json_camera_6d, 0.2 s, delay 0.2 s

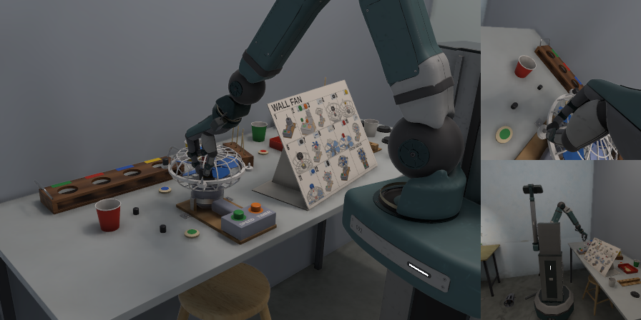R -88 20 1100, -1 93 37, -79 -24 57, 3, tips 16 33 124, 16 56 125, 6 45 62. Base. Camera 580, 2 -93 -37
{"arm": {"position": [-0.088, 0.020, 1.100], "rotation": [-0.616, 0.281, -0.736, -0.788, -0.237, 0.569], "gripper": 0.003, "thumb": [0.016, 0.033, 0.124], "index": [0.016, 0.056, 0.125], "middle": [0.006, 0.045, 0.062]}, "base": [0.000, 0.000, 0.000]}

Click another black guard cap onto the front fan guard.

{"arm": {"position": [-0.090, 0.027, 1.103], "rotation": [-0.616, 0.281, -0.736, -0.788, -0.237, 0.569], "gripper": 0.000, "thumb": [0.017, 0.046, 0.120], "index": [0.018, 0.045, 0.121], "middle": [0.006, 0.045, 0.062]}, "base": [0.000, 0.000, 0.000]}
